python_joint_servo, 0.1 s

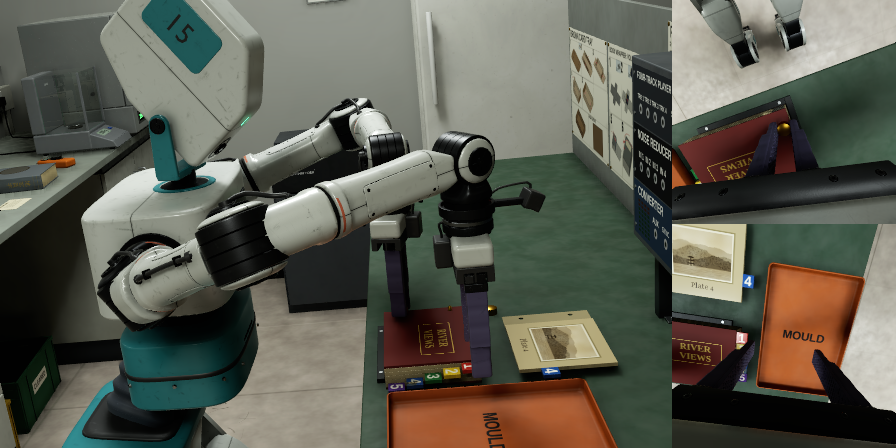R joints 123 45 -111 84 -68 95 34, 503 -292 102, 1 0 -100, 2 -100 0, 96. L joints 110 12 -93 95 -70 90 -109, 399 -8 53, 0 0 -100, 19 98 0, 21. Torso joints 240. Camera 443 -1336 608, -10 95 -29, 99 7 -11
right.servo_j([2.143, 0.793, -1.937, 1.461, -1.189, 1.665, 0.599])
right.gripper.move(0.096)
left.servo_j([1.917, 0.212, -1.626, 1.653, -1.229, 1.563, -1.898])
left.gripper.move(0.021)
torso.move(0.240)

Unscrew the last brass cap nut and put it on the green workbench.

left.servo_j([1.953, 0.211, -1.666, 1.654, -1.197, 1.528, -1.387])
left.gripper.move(0.000)
